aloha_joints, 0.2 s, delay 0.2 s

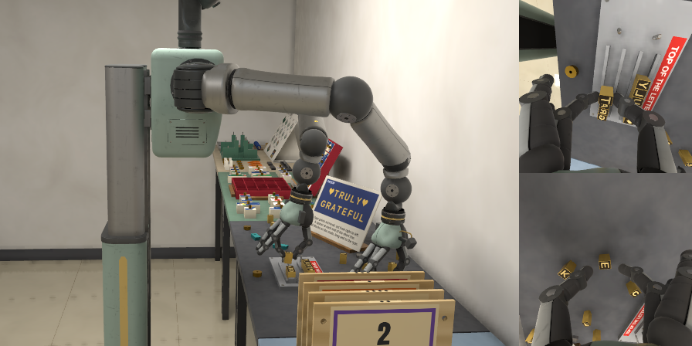R joints 91 27 -125 82 -58 7 -54, 559 -214 53, -5 -2 -100, -94 -34 5, 37, tips 0 -28 145, 23 102 130, 0 27 147, -23 98 133. L joints 82 0 -109 100 -71 -2 14, 329 -59 71, -17 0 -99, 98 8 -17, 15, tips 0 18 144, 23 -81 144, 0 -15 146, -23 -87 141. Torso joints 813. Base. Camera 52 -1687 611, 11 98 -19, 99 -11 2
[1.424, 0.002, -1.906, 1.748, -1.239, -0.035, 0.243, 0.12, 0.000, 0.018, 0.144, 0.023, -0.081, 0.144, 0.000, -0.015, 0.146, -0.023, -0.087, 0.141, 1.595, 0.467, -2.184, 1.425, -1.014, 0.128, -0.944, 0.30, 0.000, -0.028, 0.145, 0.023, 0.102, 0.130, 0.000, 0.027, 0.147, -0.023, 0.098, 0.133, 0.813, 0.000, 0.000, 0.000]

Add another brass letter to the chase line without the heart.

[1.391, -0.046, -1.930, 1.667, -1.221, -0.034, 0.201, 0.00, 0.000, 0.007, 0.140, 0.023, -0.080, 0.144, 0.000, 0.001, 0.140, -0.023, -0.088, 0.141, 1.552, 0.451, -2.187, 1.386, -0.990, 0.116, -0.940, 0.16, 0.000, -0.018, 0.145, 0.023, 0.102, 0.129, 0.000, 0.019, 0.147, -0.023, 0.102, 0.129, 0.813, 0.000, 0.000, 0.000]
